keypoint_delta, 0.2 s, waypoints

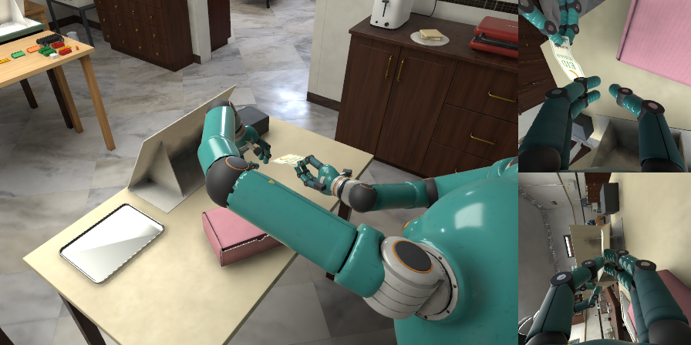R 132 733 899, -58 20 79, 10 98 -18, 0, tips 0 -8 145, 12 5 146, -12 4 147. L 4 708 892, 41 87 28, -71 49 -50, 11, tips 0 15 146, 12 -14 147, -12 -13 147. Base. Camera 897, 0 64 77, 100 -1 0

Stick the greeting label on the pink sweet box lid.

R501500501499496500500505498t500508496i500495498m500493497 L500500501497502498504498502t500500500i500500500m500500500 B486568478
